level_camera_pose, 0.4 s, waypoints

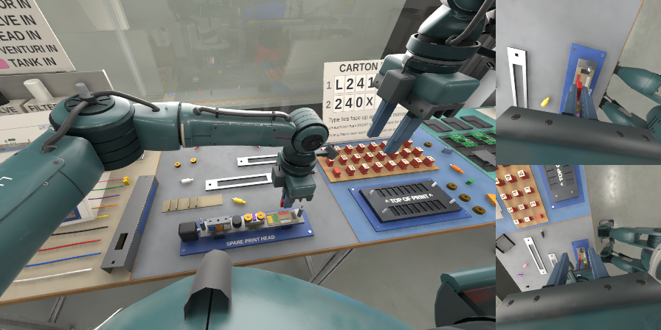R 240 210 277, 0 100 1, 16 0 -99, 36. L 97 403 278, -1 100 0, 15 0 -99, 7. Base. Head -8 45. Camera 1304, 0 71 71, 100 0 0
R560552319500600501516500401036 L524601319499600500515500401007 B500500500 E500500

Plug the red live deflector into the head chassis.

R560553319500600501515501401036 L524608320499600499514500401000 B500501500
